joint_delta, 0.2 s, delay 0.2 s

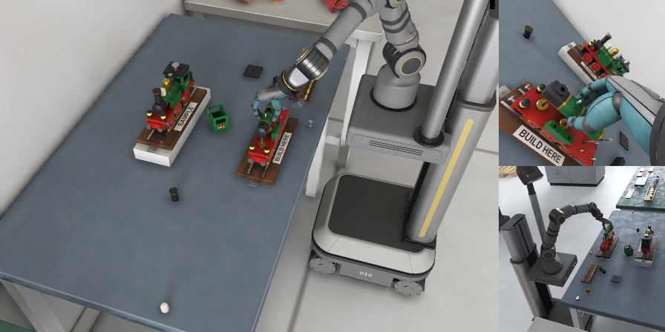R joints -28 19 36 94 -51 62 84, 383 358 146, 0 0 -100, 100 -2 0, 25, tips 12 21 104, 20 59 105, 5 59 105. Torso joints 465. Base. Camera 117 1343 1061, 21 -64 -74, -95 -30 -1

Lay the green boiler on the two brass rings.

R495510493521483479525485t503522492i499488497m500488496 B500500500
